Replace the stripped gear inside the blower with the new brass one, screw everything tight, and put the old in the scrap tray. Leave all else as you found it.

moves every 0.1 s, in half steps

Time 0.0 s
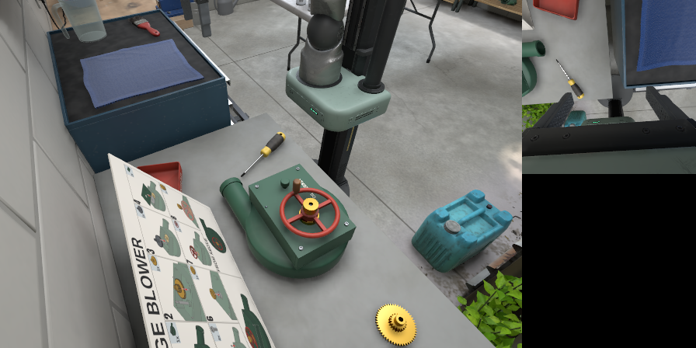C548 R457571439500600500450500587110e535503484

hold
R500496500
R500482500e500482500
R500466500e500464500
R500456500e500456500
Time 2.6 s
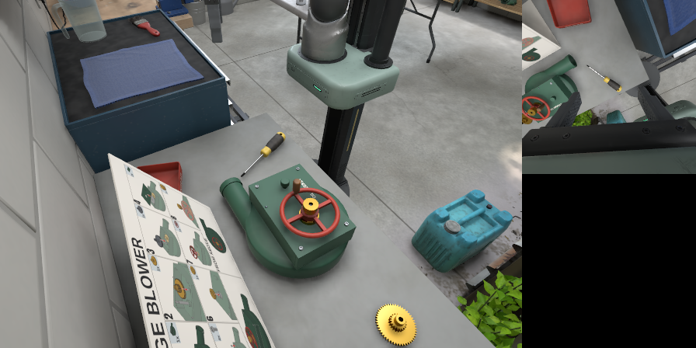C548 R474565410500600501495499600085e534483473

R550542419498538501494
R549542422499538498500
R548544420499538498494
R548544420498538501500
R549542422498538501495
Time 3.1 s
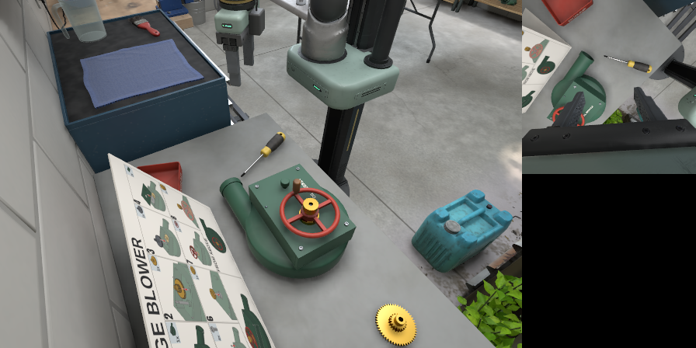C548 R488577388500600500532500595073e534488459

R547542423500538500500
R546544421500538500494
R548544420498538501500
R549544422498538501495e522538436
R548544420500538500500e524542435
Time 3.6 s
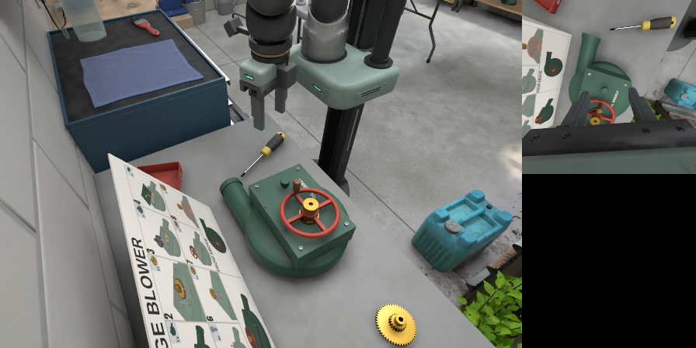C548 R501589366500600501564500576057e538497441

R548544420499538498494e522546436
R547544423497538499500
R549542422498536501495
R546542421500536500500
R543540428500534500497
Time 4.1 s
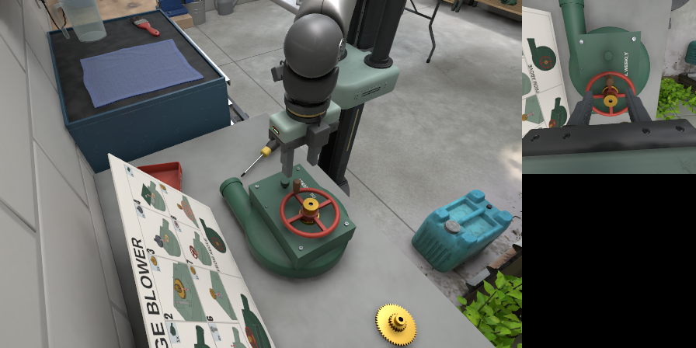C548 R515601343500600501587500548046e544512423

R533532446498526501500
R524520462498518501500
R510508482
R501502495499502498500
R500500500
